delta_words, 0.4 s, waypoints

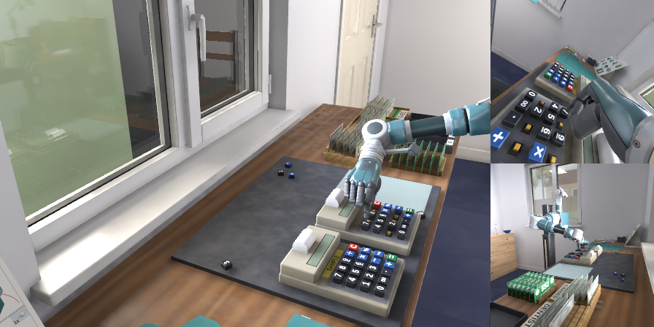R 295 579 953, -8 94 -33, -48 -33 -82, 0, tips 22 44 80, 17 48 124, 6 44 74, -10 40 66, -22 38 60. Base. Camera 1413, -1 42 91, 100 1 0

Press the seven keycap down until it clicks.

R right 3 down 27 near 1t501501500i500502501m500500500r500500500l500500500
